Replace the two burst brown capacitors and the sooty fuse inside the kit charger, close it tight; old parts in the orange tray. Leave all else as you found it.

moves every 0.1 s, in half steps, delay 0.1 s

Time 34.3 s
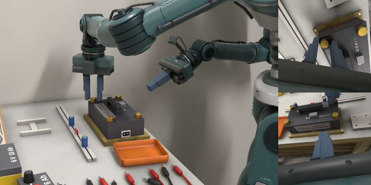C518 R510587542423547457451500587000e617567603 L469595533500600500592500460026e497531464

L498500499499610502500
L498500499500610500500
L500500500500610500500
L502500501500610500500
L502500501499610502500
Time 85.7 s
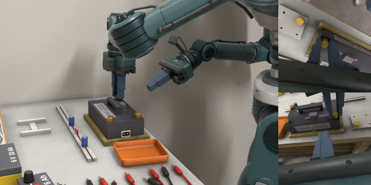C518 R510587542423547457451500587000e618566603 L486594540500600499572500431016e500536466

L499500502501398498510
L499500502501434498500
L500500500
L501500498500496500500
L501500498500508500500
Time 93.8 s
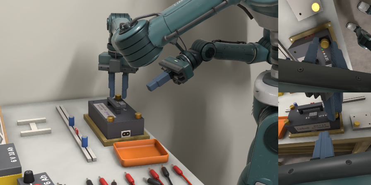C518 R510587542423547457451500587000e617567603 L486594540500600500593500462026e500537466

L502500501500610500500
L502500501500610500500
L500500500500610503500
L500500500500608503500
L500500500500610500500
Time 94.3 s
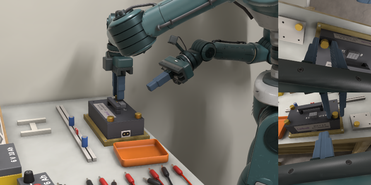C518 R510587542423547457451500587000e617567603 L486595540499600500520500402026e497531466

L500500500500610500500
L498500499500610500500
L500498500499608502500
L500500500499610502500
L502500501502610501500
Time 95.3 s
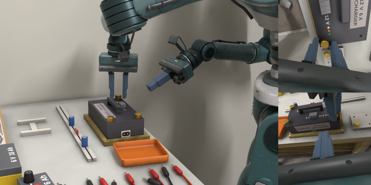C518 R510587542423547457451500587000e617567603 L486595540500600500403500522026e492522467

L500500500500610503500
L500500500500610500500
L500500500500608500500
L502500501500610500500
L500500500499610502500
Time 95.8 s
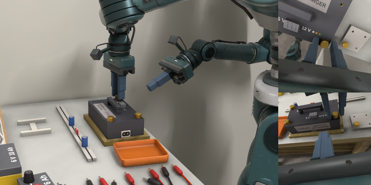C518 R510587542423547457451500587000e617567603 L486595540500600500466500594026e491518468

L500500500499610502500
L501500498500610500500
L500498500500608500500
L498500499499608502500
L500500500500610500500
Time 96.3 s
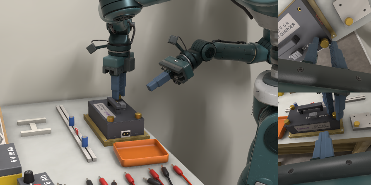C518 R510587542423547457451500587000e617567603 L486594540500600500560500580026e490514470

L500500500500610500500
L500500500502602501500
L500500500502564501500
L500500500500524500500
hold
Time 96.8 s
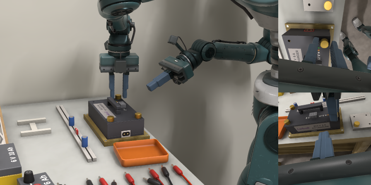C518 R510587542423547457451500587000e617567603 L486594540500600501599500514026e490512470

L500500500500500500482
hold
hold
hold
hold
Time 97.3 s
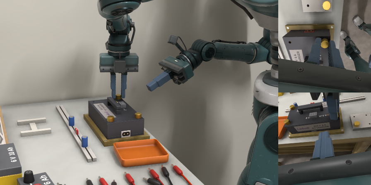C518 R510587542423547457451500587000e617567603 L486594540500600500599500514016e490512470

hold
L500500500500456500500
L500500500500412500500e500500503
L500500500498392499500
L500500500500390497500
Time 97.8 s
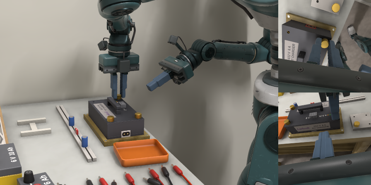C518 R510587542423547457451500587000e617566603 L486594540500600500580500559016e490513470

L500500500501390498500
L500500500501392498500
L500500500501390498500
L500500500501390498500
L500500500501390498500
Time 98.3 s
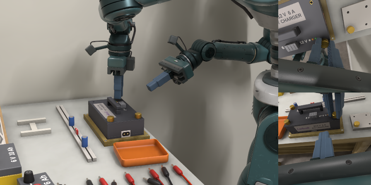C518 R510587542423547457451500587000e618566603 L486594540499600499493501600016e491516469

L500500500501392498500
L500500500501392498500
L500500500503390500500
L500500500503390500500
L500500500501390498500
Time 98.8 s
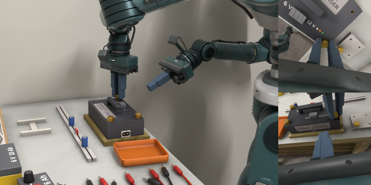C518 R510587542423547457451500587000e618566603 L486594540500600500413500549016e492520468

L500500500501392498500
L500500500500390500500
L500500500500390500500
L500500500501392498500
L500500500501390498500
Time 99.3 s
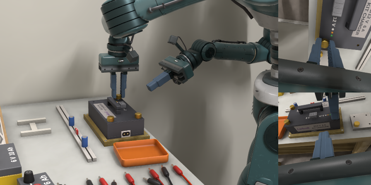C518 R510587542423547457451500587000e618566603 L486594540500600500411500454015e494525467

L500500500501390498500
L500500500501392498500
L500500500501390498500
L500500500501390498500
L500500500501390498500e508514496
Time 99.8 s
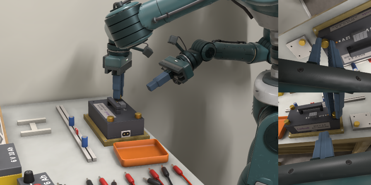C518 R510587542423547457451500587000e618566603 L486594540499600499491499400016e496530467

L500500500503390497500
L500500500503392497500
L500500500503390500500
L500500500502390501500
L500500500503390500500
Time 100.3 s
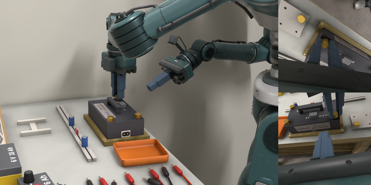C518 R510587542423547457451500587000e618566603 L486594540500600499579500439015e499535466

L500500500503398500511
L500500500500436500500
L502500501500476500500
hold
L500500500500508500500
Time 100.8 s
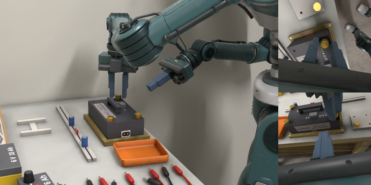C518 R510587542423547457451500587000e618566603 L487594540500600500599500483026e501539466

L500500500500546500500
L500500500499584502500
L500500500499604502500
L500500500500610500500
L500500500500610500500
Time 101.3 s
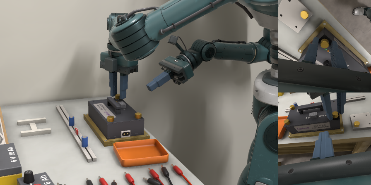C518 R510587542423547457451500587000e618566603 L487594540500600500564500423026e498534466

L500500500502610501500
L500500500502610501500
L500500500499610502500
L500500500499610502500
L500500500500608500500
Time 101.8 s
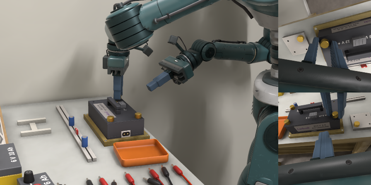C518 R510587542423547457451500587000e618566603 L487594540500600500470500405026e495529466

L500500500500610500500
L500500500500612500500
L500500500502610501500
L500500500500610503500
L500500500499610502500
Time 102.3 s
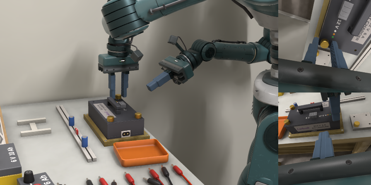C518 R510587542423547457451500587000e618566603 L486594540500600500404500473026e493524467

L502500501499610502500
L500500500500610500500
L500500500500610500500
L500500500500608500500
L500500500500608500500
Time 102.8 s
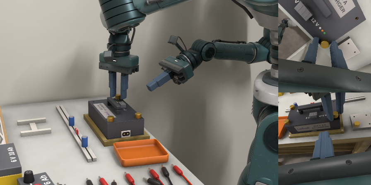C518 R510587542423547457451500587000e618566603 L486594540500600500426500567026e492520468

L500500500499608502500
L500500500500610500500
L500500500500610500500
L500500497500610500500
L500500500502610501500
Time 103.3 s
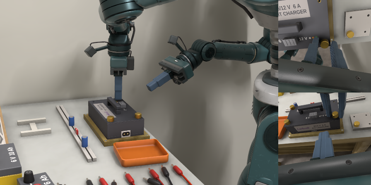C518 R510587542423547457451500587000e618566603 L486595540500600500515500599026e491516469

L500500500502610501500
L500500500499608502500
L502500501499610502500
L500500500499610502500
L500500500500602500500
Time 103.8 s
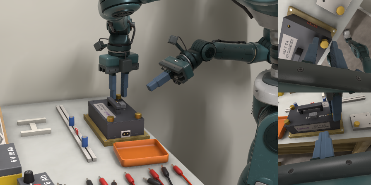C518 R510587542423547457451500587000e618566603 L486594540500600500591500541026e490513470

L500500500500566500500
hold
L500500500500504500500
L500500500500500500482
hold
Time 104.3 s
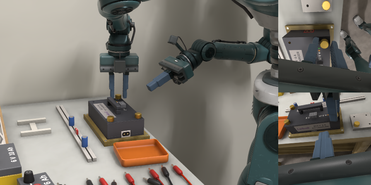C518 R510587542423547457451500587000e618566603 L486594540500600500599500513021e490512470

hold
hold
hold
hold
L500500500500456500500
L500500500500412500500
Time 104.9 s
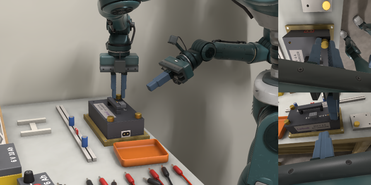C518 R510587542423547457451500587000e618566603 L486594540500600500597500524016e490512470

L500500500501392498500
L500500500501390498500e501506496
L500500500501390498500
L500500500501390498500
L500500500501392498500
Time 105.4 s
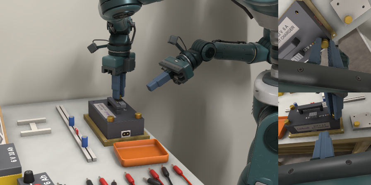C518 R510587542423547457451500587000e618566603 L486594540499600500533501594016e490515470

L500500500501390498500
L500500500501390498500
L500500500501390498500
L500500500501390498500
L500500500503390500500
